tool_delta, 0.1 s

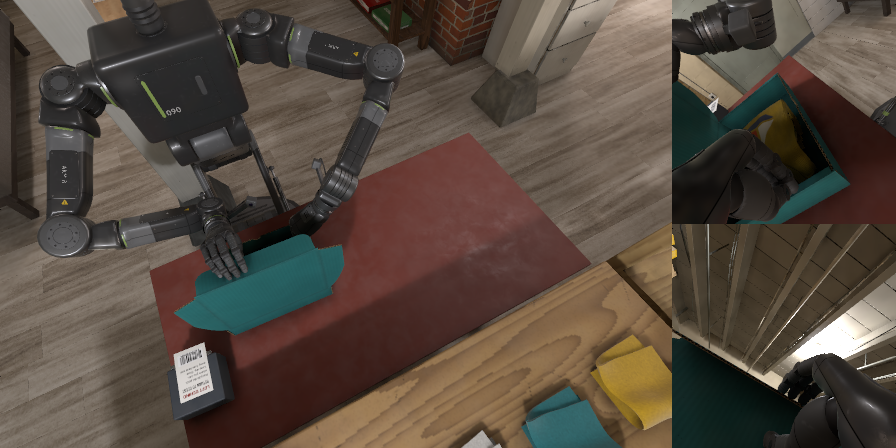R -230 676 262, 51 22 -83, 9 -97 -21, 45, tips 15 19 124, 21 77 125, 4 80 126, -13 79 122, -27 74 109. L -123 853 437, 0 100 -1, 90 0 43, 0, tips 13 -48 121, 21 -46 123, 3 -49 124, -13 -51 122, -28 -52 109. Base. Camera 932, -4 88 48, 100 5 0

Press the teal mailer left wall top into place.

R500489505504500500485t500500500i500486499m500487498r501491498l499503500 L502501505500501500500t506478489i498511494m501507498r500500500l500499500 B500500500
